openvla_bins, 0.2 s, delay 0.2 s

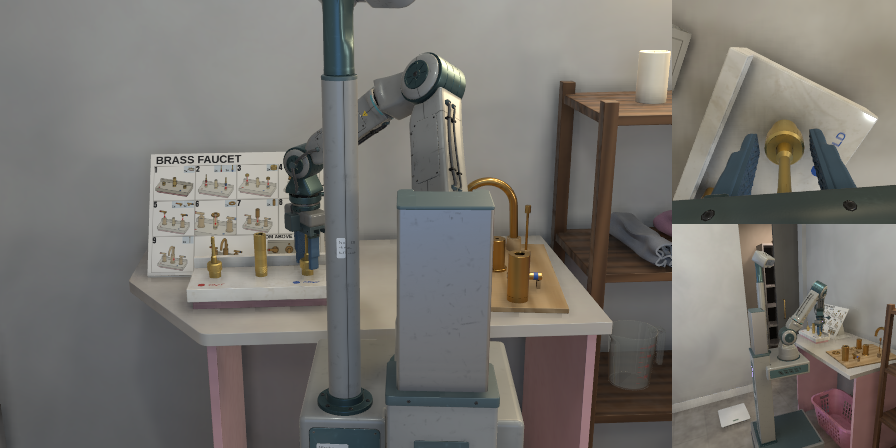R -63 80 1866, 2 95 30, 54 24 -81, 44. Base. Camera 706, -2 -96 -29

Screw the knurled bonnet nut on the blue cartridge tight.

128 128 127 128 49 103 101 128 128 128
